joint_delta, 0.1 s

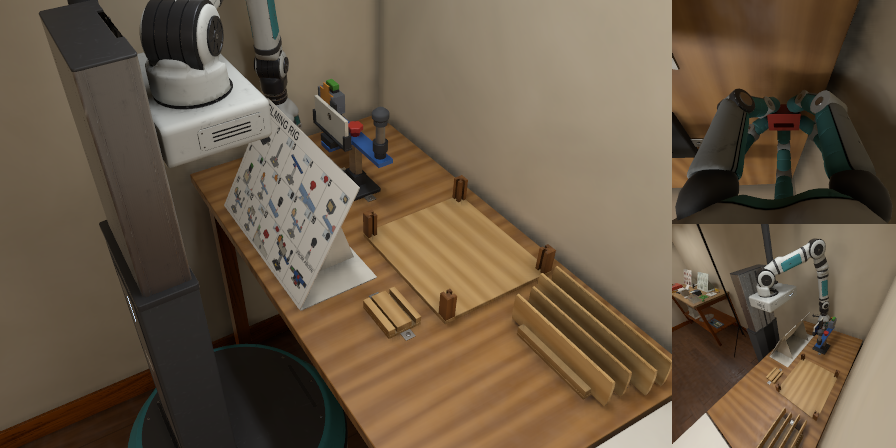R joints -48 64 106 -1 4 8, 374 352 43, 7 8 -99, 75 66 11, 29, tips 0 -22 146, 20 -7 146, 15 21 147, -12 16 145, -24 -7 147. Torso joints 876. Base. Camera -225 -1072 1024, 36 68 -64, 87 -49 -4

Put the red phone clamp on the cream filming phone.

R511449589512371477485t500511494i486508492m487482489r508490494l521506489 B500500500
